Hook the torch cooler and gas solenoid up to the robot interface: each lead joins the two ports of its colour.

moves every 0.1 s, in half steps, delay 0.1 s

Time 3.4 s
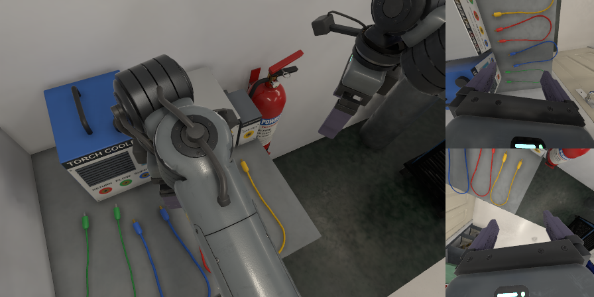C559 R560599328497600499547502588094e621564264 L487613301501600502510501401094e527566220

hold
B503497500
B512488500
B524477500
B533468500
B537464501
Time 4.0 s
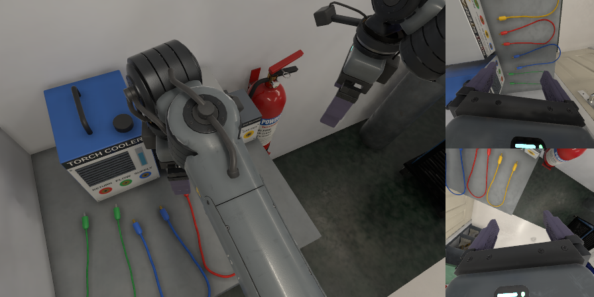C559 R563599337497600499547502588094e623564271 L490613310501600502510502401094e529566227

B536464501
B531469501
B522478500
B511489500
hold
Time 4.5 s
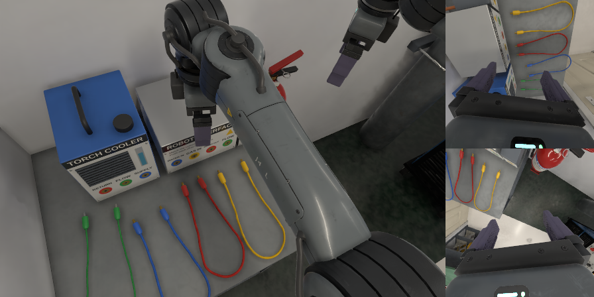C559 R570599359497600499547502588094e631564294 L498613333501600502510502401094e537566250

hold
hold
hold
hold
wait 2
L497496503502506502500
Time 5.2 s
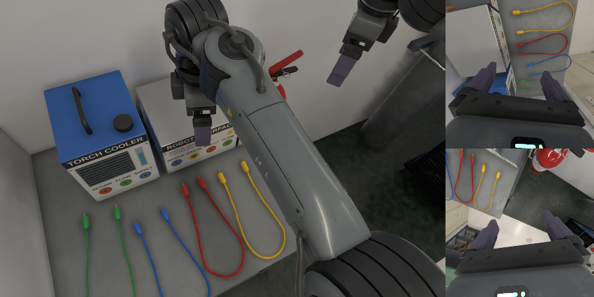C559 R570599359497600499547502588094e632564295 L498613332501600502510501401094e538566251

L492488507503512507500
L487482511504518511500
L486476517505526515500
L485468521504534519500
L482460525505542524500
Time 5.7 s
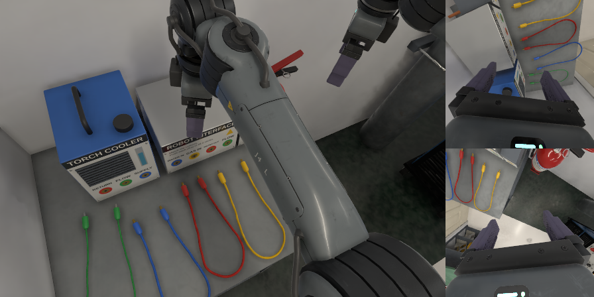C559 R570599359497600499547502588094e632564295 L495608335492600505492505400094e536566250

L483456529505548526500
L487452532502554529500
L490446535500560535500
L496444538498566538500e484494497
L504444538493570541500e486494497
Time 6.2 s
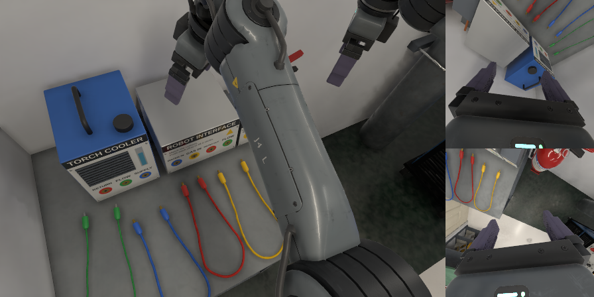C559 R570599359497600499547502588094e632564295 L491594344469594517444497418094e531564249

L514442540490574547500e479494493
L516444536487578550500e474494488
L523448534482580553500e472494486
L530454531479580559500e469494483
L533464526474580564500e464492480
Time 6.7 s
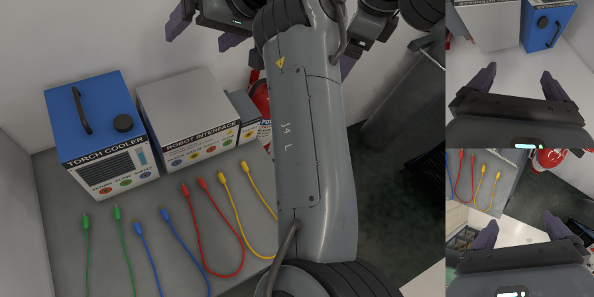C559 R570599359497600499547502588094e632564295 L497578355446574540416447486094e523562246

L535474518471580567500e459490474
L539484511466578568500e457490470
L547498502464576570500e458490468
L552514495462574567500e458488466
L554526487461572565500e461488465
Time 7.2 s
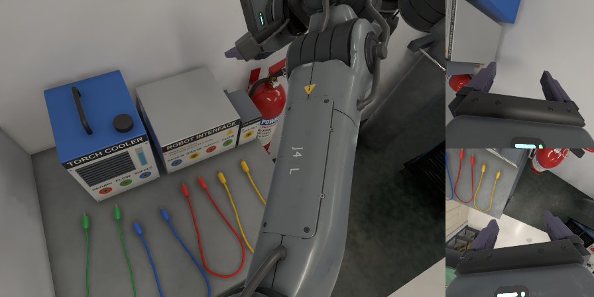C559 R570599359497600499547502588094e632564295 L509576357443553562481418553094e511559238

L554536479461568563500e463488465
L554546471462564561500e465488465
L549550464465560558500e469488466
L546552459466556552500e472488467
L543554456469552546500e474488470
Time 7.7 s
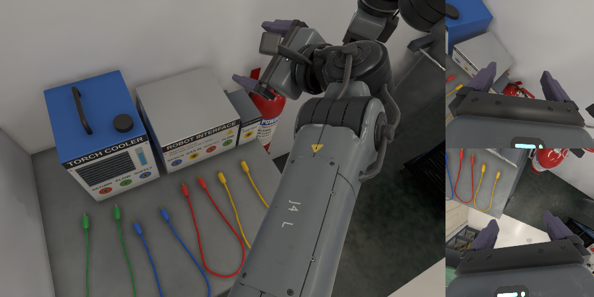C559 R570599359497600499547502588094e632564295 L522587349455548575554448566094e503556231

L537554455472546541500e477488472
L533550454476540536500e481490473
L528544457479536530500e483490476
L523538462482532525500e486492480
L518530467487524520500e489494483
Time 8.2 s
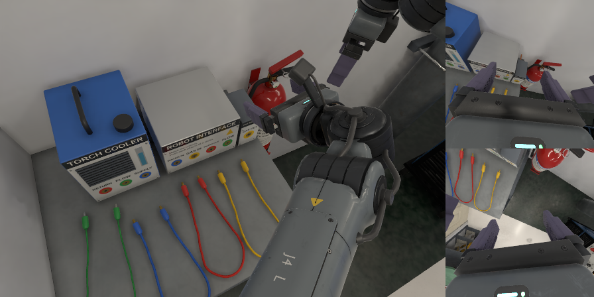C559 R570599359497600499547502588094e632564295 L531600337468553579589488544094e497552223

L514522474491518514500e492496488
L508516483492512508500
L504508493
L500502498500500502500
hold
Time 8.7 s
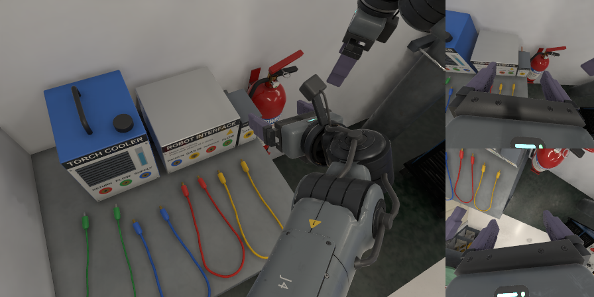C559 R570599359497600499547502588094e632564295 L534605332472555579594500534094e495551220

L500498500500500500500
L500500500
R509500504 L500500500500500500460
R531500515 L500500500500500500460
R548500523 L502500500500500500460
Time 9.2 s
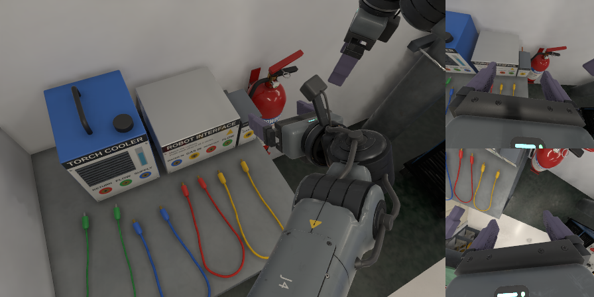C559 R573599360497600499547502588094e633565296 L534604332472555579594500534090e495551220

R552500524 L500500500500500500460
R545500520 L500500500500500500461
R531502515
R518500510
hold
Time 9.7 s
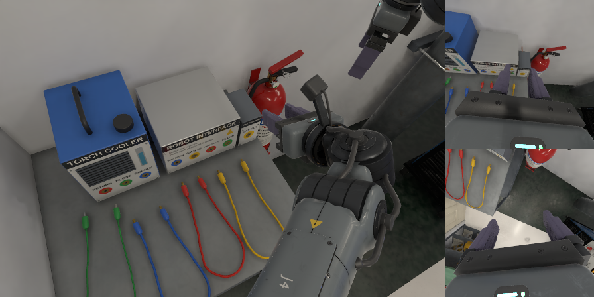C559 R583599365497600499547503588094e638567297 L534605332472555579594500533037e495551220

R502500500
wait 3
R500502500 L500502500
R500508500e498508500 L500508500e500510498
R500518500e498518500 L500518500e500520498
R500526498e500528500 L500528500e500528500
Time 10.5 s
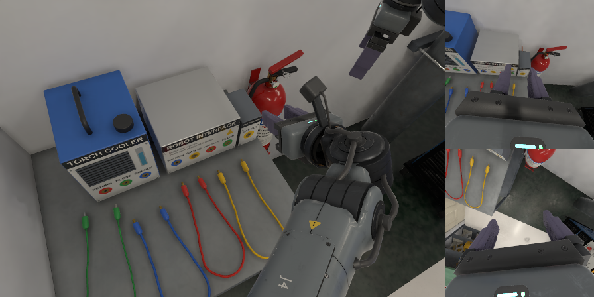C559 R584601365497600499547502588094e639569297 L534607332472555579594500534037e496553220

R498534500e500536500 L500534500e500534500
R500544500e500540500 L500542500e500540500
R500552500e500542498 L500550500e502542500
R500548500e500542498 L500550500e502542502
R500542500e500542500 L500544500e500542500
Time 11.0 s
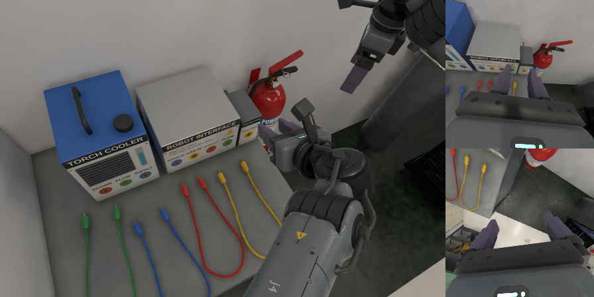C559 R583613365497600499547502588094e639580296 L534619332472555579594500533037e496564221

R500538500e500542500 L500538500e500540500
R500540500e500540500 L500538500e500540500
R500542500e500540500 L500540500e500540500
R500540500e500540500 L500540500e500540500
R500540500e500540500 L500540500e500540500
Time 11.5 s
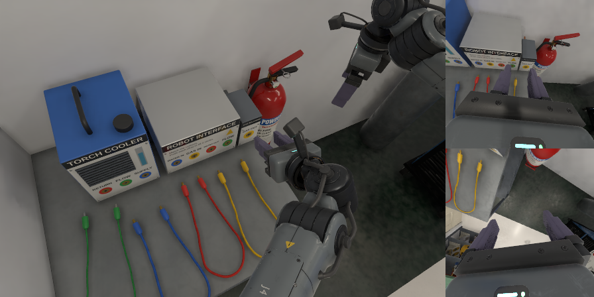C559 R583624365497600499547502588094e639589296 L534629332472555579594500534037e496573221

R500538500e500540500 L500538500e500540500
R500540500e500540500 L500540500e500540500
R500538500e500540500 L500540500e500540500
R500540500e500540500 L500540500e500540500
R500542500e500540500 L500540500e500540500
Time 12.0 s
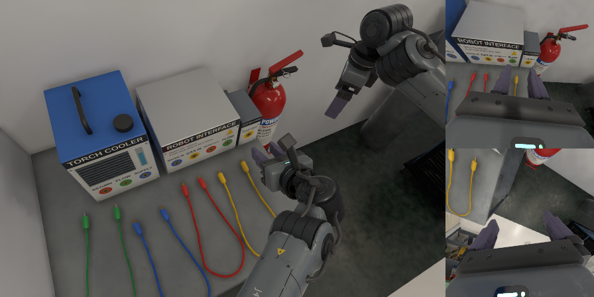C559 R583635365497600499547502588094e639600296 L534640332472555579594500534037e496584221

R500538500e500540500 L500538500e500540500
R500540500e500540500 L500542500e500540500
R500540500e500540500 L500540500e500540500
R500538500e500540500 L502538500e500540500
R500540500e500540500 L500540500e500540500
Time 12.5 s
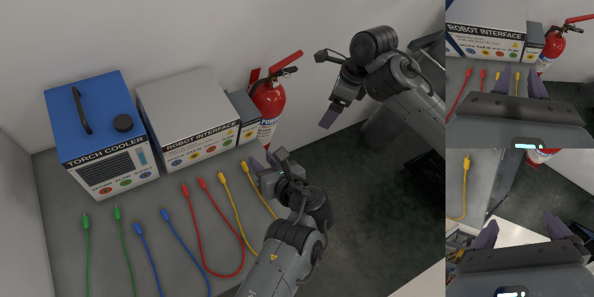C559 R583646365497600499547502588094e639611296 L534651332472555579594500534037e496595221

R500540500e500540500 L500540500e500540500
R500540500e500540500 L500538500e500540500
R500536500e500540500 L500536500e498540498
R500530500e500538502 L500532500e498538498
R500522500e499530504 L500522500e497530497
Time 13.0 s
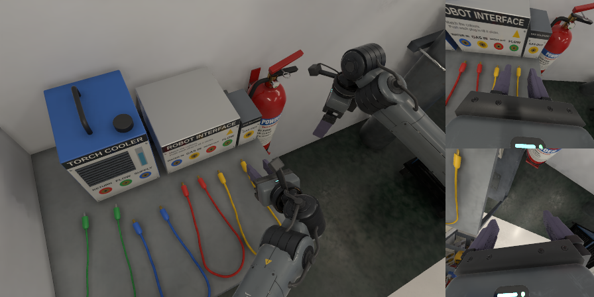C559 R584656365497600499547502588094e639622296 L534662332472555579594500534037e496606221

R500512500e500516502 L500512500e498516500
hold
hold
hold
hold
hold
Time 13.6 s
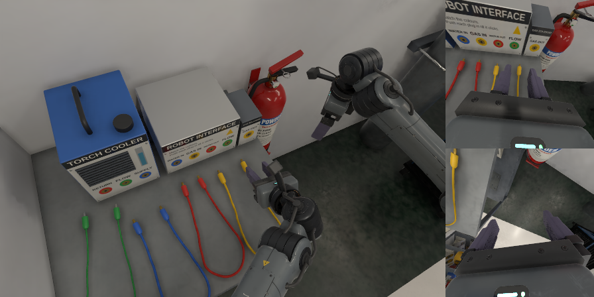C559 R583659365497600499547502588094e639627297 L534664332472555579594500534037e495610220

L500500500
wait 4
L496528518
L494556538500498500500
L495572550
L493578552500496500500
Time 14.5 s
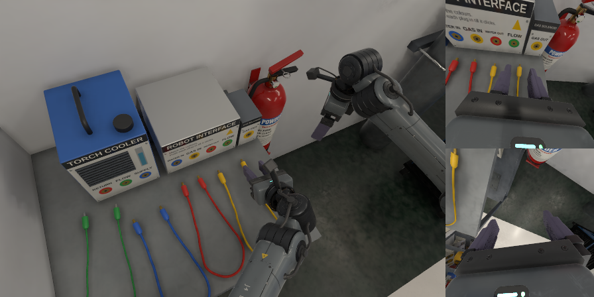C559 R583659365497600499547502588094e639627297 L533672338471555578594500534037e498613224

L490574545
L490562537
L492544525
L495530513
L497516505
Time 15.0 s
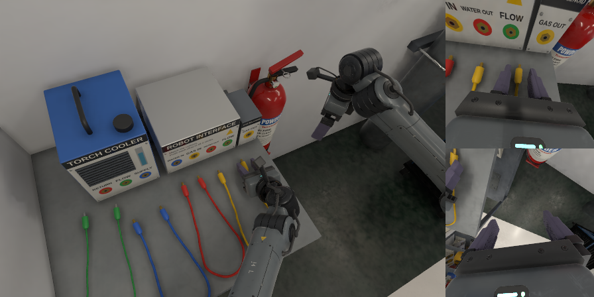C559 R583659365497600499547502588094e639627297 L531689348470555578593500536037e510620233

hold
hold
L500498500500500498464
hold
hold
hold
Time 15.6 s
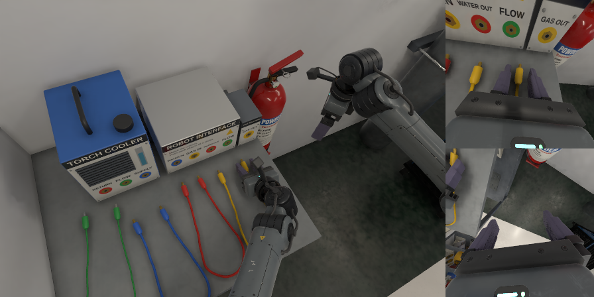C559 R583659365497600499547502588094e639627297 L530690348471555578593499536037e510620233

hold
hold
hold
hold
L507476506
L514454511500498502500
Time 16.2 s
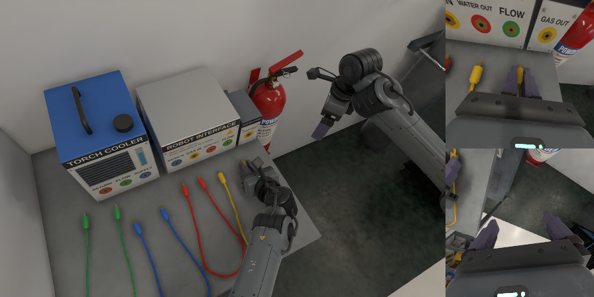C559 R584659365497600499547502588094e639627297 L531690348470555578593500536014e510620233

L526452528500494502500
L537464545500490500500
L536478551500490500500
L520490548500492500500
R498500500 L504498536
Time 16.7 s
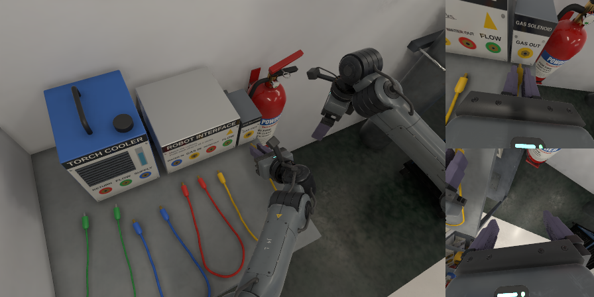C559 R584659365497600499547502588094e639627297 L538680360464555575590500543014e517619243

L497500524500498500500
L495498511
hold
hold
hold
hold
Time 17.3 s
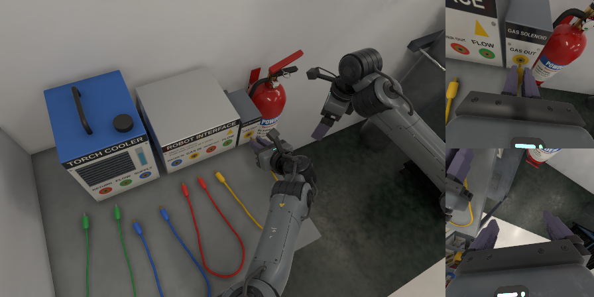C559 R583659365497600499547502588094e639627297 L538679363464555575590500543014e519619245

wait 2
L496500509
L490500516
L489498520
L492498519
L492498519
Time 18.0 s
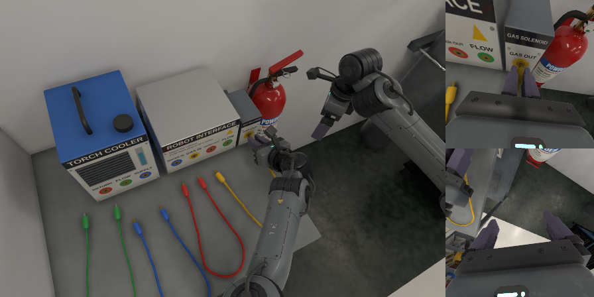C559 R583659365497600499547502588094e639627297 L536680366464555575590500543014e521619247

L489498520
L489496522
L488496524
hold
hold
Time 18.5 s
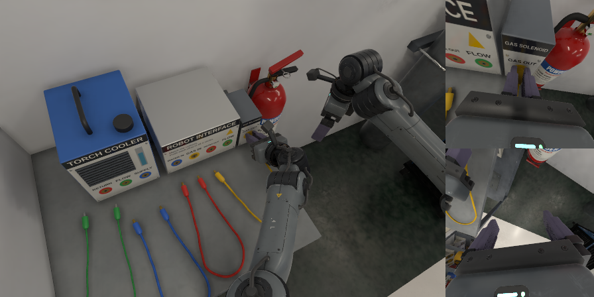C559 R584659364497600499547503588094e639627297 L535680368464556574590501543014e523618249

L497496505
L501498496
L503498495
hold
hold
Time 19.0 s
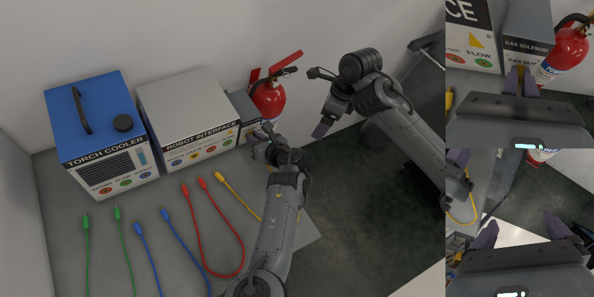C559 R583659365497600499547502588094e639627297 L535680368464556575590500543014e522618249

L500500498500500500500
hold
hold
hold
L500500500
hold
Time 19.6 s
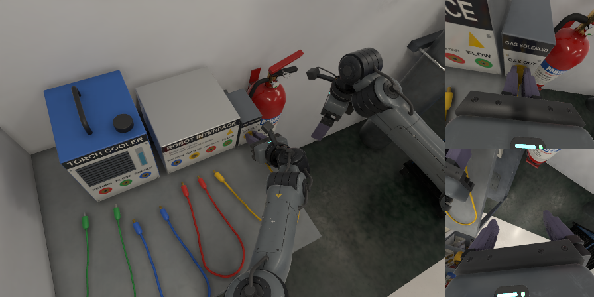C559 R583659365497600499547502588094e639627297 L535680368464556575590500543014e522618249

hold
hold
L500500500500500500522
hold
hold
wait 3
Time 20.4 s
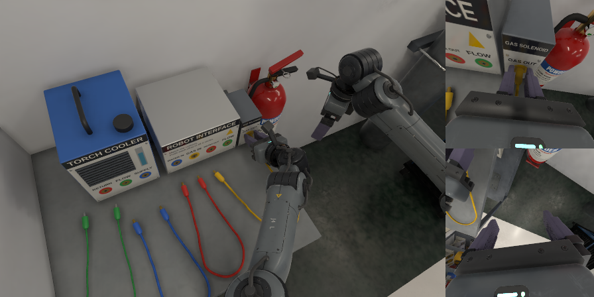C559 R583659365497600499547502588094e639627297 L535680368464556575590500543036e522618249

hold
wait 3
L509478479
L516458456
L506458436502496500500
L493468423502490500500
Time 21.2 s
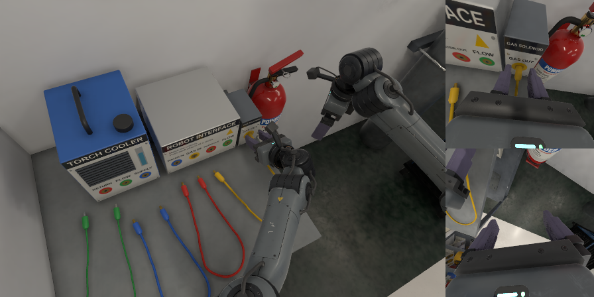C559 R583659365497600499547502588094e639627297 L537674362464555575590500544036e515617243

L474486414500486500500
L458500415500484500500
L451506415500482500500
L453506418500482500500
L459506427500484500500
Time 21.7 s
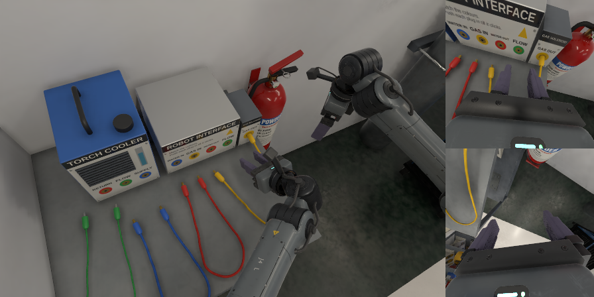C559 R583659365497600499547503588094e639627297 L528671339454555569583500556036e502614230

L466506439500486500500
L477504456500490500500
L484502472500494500500
L490500488
hold
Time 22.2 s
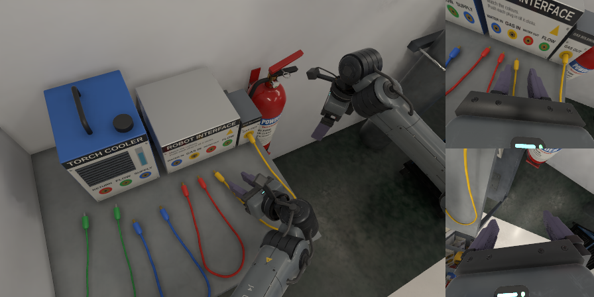C559 R583659365497600499547502588094e639627297 L521672326448555565578499563036e497610225

hold
hold
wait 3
L486518515498498500500
L472536533498496502500
L468546544500496500500
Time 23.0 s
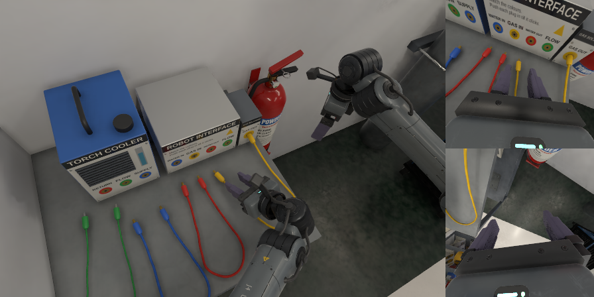C559 R583659365497600499547502588094e639627297 L519675328447556564577500564036e498612225

L465548546500496500500
L469550536
L478544526
L486534515
L492524508
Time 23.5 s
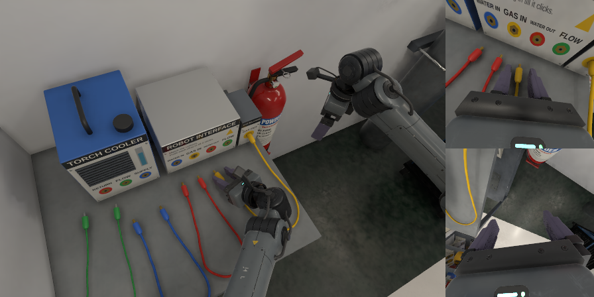C559 R583659365497600499547502588094e639627297 L511689338445556562575501566036e507618231

L497512505
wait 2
L500498500500500500464
hold
L500500500
hold
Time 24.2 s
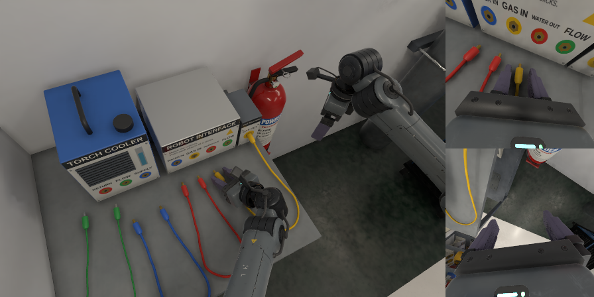C559 R583659365497600499547502588094e639627297 L510690339445556562575501566036e507619231

hold
hold
hold
hold
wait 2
L490472498500504500500
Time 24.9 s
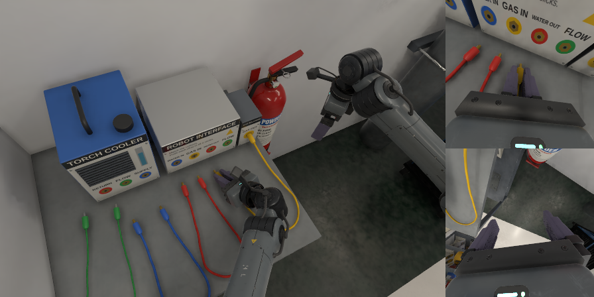C559 R583659365497600499547502588094e639627297 L510690339445556562575501566015e507619231

L479446495500508500500
L460450497500520500500e457476454
L453470500500530498500
L454486506500530498500
L458492515500524500500
